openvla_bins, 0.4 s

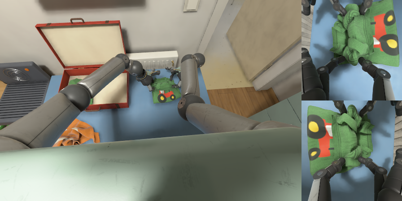R 147 -122 903, -43 38 82, -23 -92 31, 32, tips 0 -26 145, 23 102 129, 0 24 147, -23 103 129. L 13 -106 895, 40 26 88, 9 95 -31, 33, tips 0 26 145, 23 -102 130, 0 -24 147, -23 -103 129. Base. Head -5 64. Camera 804, 0 -44 -90

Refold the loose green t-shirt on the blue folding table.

125 105 139 132 128 129 64 128 128 128 128 128 128 128 128 128 128 128 128 125 107 139 131 126 128 67 128 128 128 128 128 128 128 128 128 128 128 128 128 128 128 128 128
